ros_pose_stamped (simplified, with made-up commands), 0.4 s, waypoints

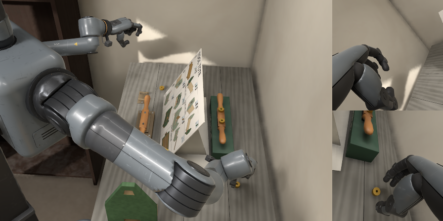R 498 -431 72, -2 0 -100, 99 16 -2, 45, tips 17 16 124, 26 77 125, 6 78 125, -13 41 66. L 637 234 267, 49 1 -87, -87 11 -48, 21, tips 17 -20 108, 26 -72 109, 6 -44 75, -13 -40 67. Base. Camera -188 -747 1063, 53 50 -69, 69 -72 0
right_pose: {position: {x: 0.4976, y: -0.4313, z: 0.0716}, orientation: {x: -0.647, y: -0.762, z: 0.004, w: 0.007}}
right_gripper: {position: 0.0447}
right_thumb: {thumb_x: 0.0172, thumb_y: 0.0163, thumb_z: 0.1237}
right_index: {index_x: 0.0263, index_y: 0.0772, index_z: 0.1251}
right_middle: {middle_x: 0.0056, middle_y: 0.0777, middle_z: 0.1252}
right_ring: {ring_x: -0.0131, ring_y: 0.0406, ring_z: 0.0663}
left_pose: {position: {x: 0.6373, y: 0.2343, z: 0.2666}, orientation: {x: -0.645, y: 0.722, z: -0.166, w: 0.189}}
left_gripper: {position: 0.0209}
left_thumb: {thumb_x: 0.0170, thumb_y: -0.0205, thumb_z: 0.1078}
left_index: {index_x: 0.0263, index_y: -0.0721, index_z: 0.1091}
left_middle: {middle_x: 0.0056, middle_y: -0.0436, middle_z: 0.0748}
left_ring: {ring_x: -0.0131, ring_y: -0.0404, ring_z: 0.0670}
base: {forward: 0.0000, left: 0.0000, turn_left: 0.000}

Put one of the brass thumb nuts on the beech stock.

right_pose: {position: {x: 0.5028, y: -0.4288, z: 0.0628}, orientation: {x: -0.648, y: -0.762, z: 0.005, w: 0.007}}
right_gripper: {position: 0.0400}
right_thumb: {thumb_x: 0.0172, thumb_y: 0.0193, thumb_z: 0.1237}
right_index: {index_x: 0.0263, index_y: 0.0732, index_z: 0.1251}
right_middle: {middle_x: 0.0056, middle_y: 0.0737, middle_z: 0.1252}
right_ring: {ring_x: -0.0133, ring_y: 0.0405, ring_z: 0.0664}
left_pose: {position: {x: 0.6371, y: 0.2345, z: 0.2666}, orientation: {x: -0.645, y: 0.722, z: -0.166, w: 0.189}}
left_thumb: {thumb_x: 0.0173, thumb_y: -0.0203, thumb_z: 0.1077}
left_index: {index_x: 0.0264, index_y: -0.0721, index_z: 0.1091}
left_middle: {middle_x: 0.0056, middle_y: -0.0436, middle_z: 0.0749}
left_ring: {ring_x: -0.0130, ring_y: -0.0404, ring_z: 0.0677}
